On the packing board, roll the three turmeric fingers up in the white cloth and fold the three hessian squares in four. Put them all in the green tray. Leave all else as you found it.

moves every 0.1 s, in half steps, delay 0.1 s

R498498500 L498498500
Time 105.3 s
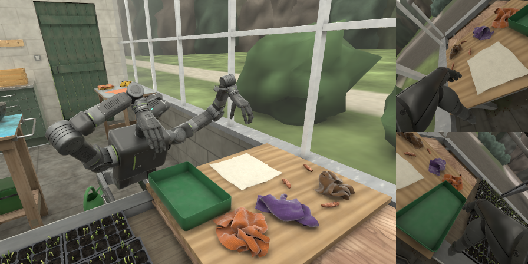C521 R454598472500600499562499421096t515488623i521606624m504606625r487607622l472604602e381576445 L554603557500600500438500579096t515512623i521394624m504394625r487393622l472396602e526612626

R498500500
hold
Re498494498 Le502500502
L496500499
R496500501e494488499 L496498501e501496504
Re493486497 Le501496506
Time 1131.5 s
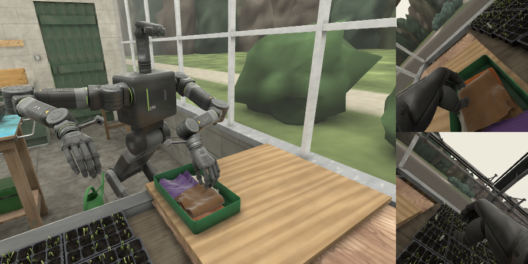C521 R428582393537582456552442437030t515524624i521569626m504569626r488570622l473572609e332546472 L505629443506599491445511583027t515473624i521431626m504431625r487432621l472430609e524584540

L545498469t500497499i500503499e495478487
L545498469t500502500i500501500e495472483
L545496469e490476482
L545498471e486486482
L545498471
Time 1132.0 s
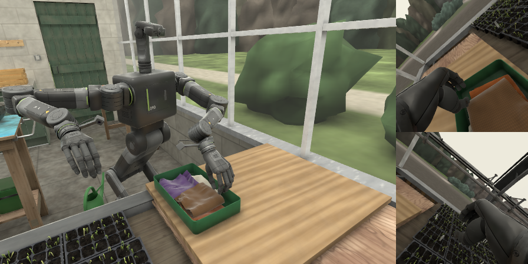C521 R428582393537582456552442437030t515524624i521569626m504569626r488570622l473572609e332546472 L517629434506599491445510583026t515473624i521433625m504432625r487432621l472430609e523578536

L543498469
L543498469
L534502477
L526508485
L515512493
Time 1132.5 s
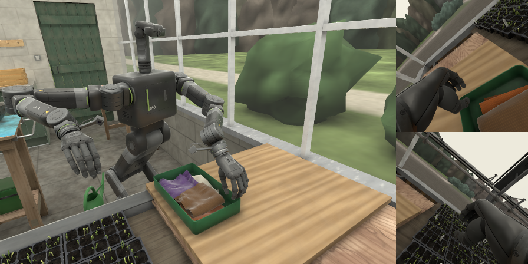C521 R428582393537582456552442437030t515524624i521569626m504569626r488570622l473572609e332546472 L527630427506599491445510583026t515474624i521433625m504432625r487432621l472430609e517577531

L504514499
L500512502
L500508502
hold
hold
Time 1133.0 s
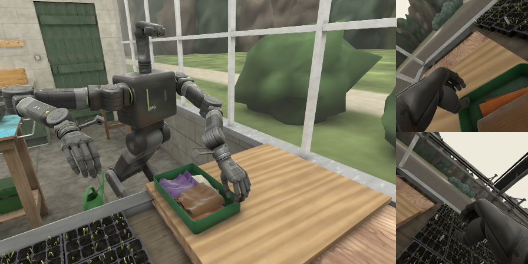C521 R428582393537582456552442437030t515524624i521569626m504569626r488570622l473572609e332546472 L528633426506599491445511583026t515474624i521433625m504432625r487432621l472430609e515578530

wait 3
L500502502
L498506502
L498508502502500500500
L498508500
L498508500502502502500
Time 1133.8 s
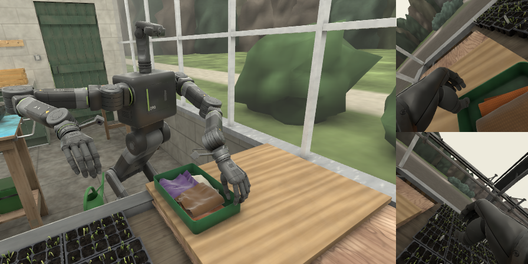C521 R428582393537582456552442437030t515524624i521569626m504569626r488570622l473572609e332546472 L527635427506599492445510583026t515474624i521433625m504432625r487432621l472430609e514579530

L498508502
L498508502
L498510500
L500510500500500502500
L498510500
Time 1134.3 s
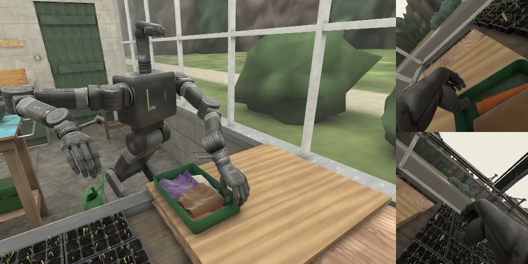C521 R428582393537582456552442437030t515524624i521569626m504569626r488570622l473572609e332546472 L527638426505600493445509583026t515474624i521433625m504432625r487432621l472430609e511580529

L498510502502500502500
L498508502
L500506502
L498506502
hold
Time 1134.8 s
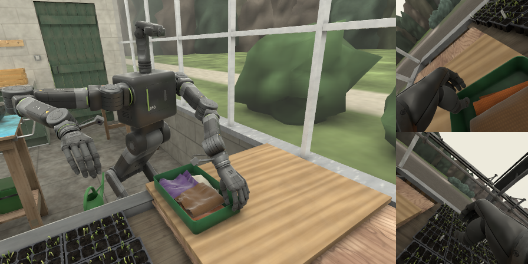C521 R428582393537582456552442437030t515524624i521569626m504569626r488570622l473572609e332546472 L526640426504600494445507583026t515474624i521433625m504432625r487432621l472430609e509580528

hold
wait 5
Lt500498500i500503500m500503500r500503500l500504500
Lt500496500i500505500m500505500r500504500l500505500
Li500505500m500505500r500505500l500505500
Lt500497500i500505500m500505500r500505500l501505500
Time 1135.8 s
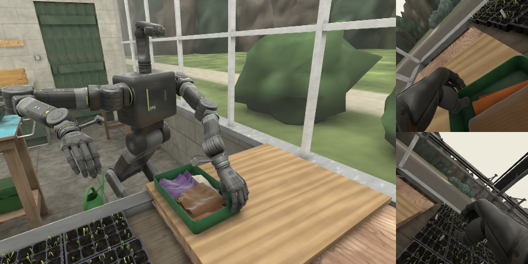C521 R428582393537582456552442437030t515524624i521569626m504569626r488570622l473572609e332546472 L526641426504600494445507583018t515470624i521438625m504437625r487436621l472435609e509580528

Lt500497500i500505500m500505500r500505500l501505500
Lt500497500i500505500m500505500r500505500l500505500
Lt500497500i500505500m500505500r500505500l500505500
Lt500497501i500501500m500501500r500505500l500505500
Lt500497501m500499500r500505500l500505500
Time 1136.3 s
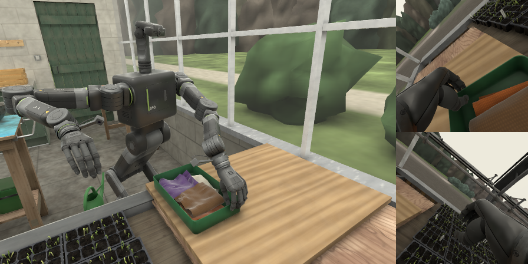C521 R428582393537582456552442437030t515524624i521569626m504569626r488570622l473572609e332546472 L526641426504600494445507583008t515466624i521444626m504443626r487443622l472443609e509580528

Lt500495500r500503500l500505500
Lt499494500r501499500
Lt499494500l500501500
Lt500498499i500502499m500501499r500501500
L500498502t501493497i500505499m500503499r500501500
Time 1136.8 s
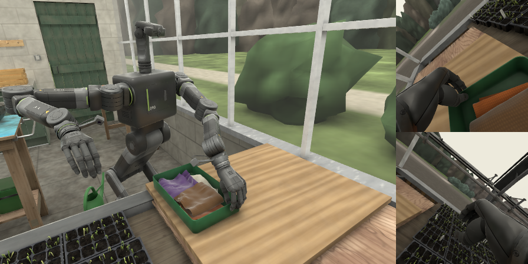C521 R428582393537582456552442437030t515524624i521569626m504569626r488570622l473572609e332546472 L526641426504600494445507583004t515462625i521443625m504442625r488444622l472446610e509580528

Lt501488495i499507498m500504499r500502499
Lt501486495i499506498m500503499r500502499l501501499
Lt501486495i499506498m500503499l501502499
Li500506498
L500496502500500500500
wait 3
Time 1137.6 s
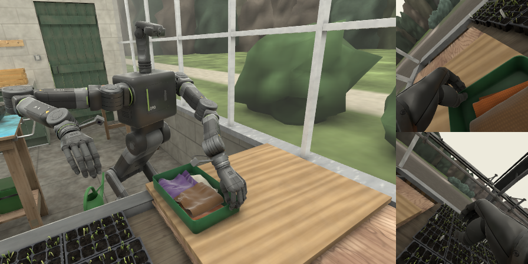C521 R428582393537582456552442437030t515524624i521569626m504569626r488570622l473572609e332546472 L526641426504600494446507584000t515460624i521446625m504445624r487445621l472446609e509580528

hold
L499498504
L495498505
L493498505
L491496506
L491496508500500500500
